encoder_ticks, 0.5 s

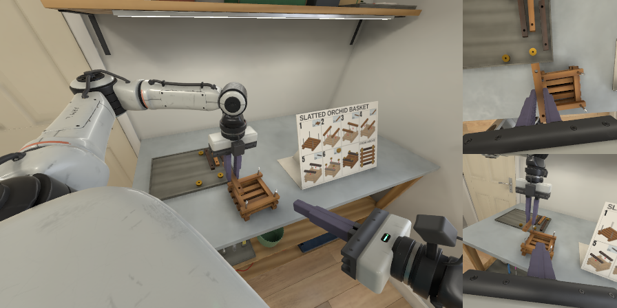R joints 92 43 -108 125 -123 12 -154, 395 75 181, 19 89 -42, 98 -21 0, 0. L joints 103 66 -100 118 95 -89 117, 391 295 130, 0 1 -100, 91 -42 -1, 17. Torso joints 391. Base. Head 43 40. Camera 132 58 519, 56 52 -64, 68 -73 0
3093,2538,823,3473,654,2184,291,0,3215,2801,910,3395,3130,1032,3380,17,391,0,0,2048,2537,2504

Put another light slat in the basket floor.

3093,2539,822,3473,654,2183,290,0,3208,2745,884,3414,3116,1074,3462,0,391,0,0,2048,2537,2504
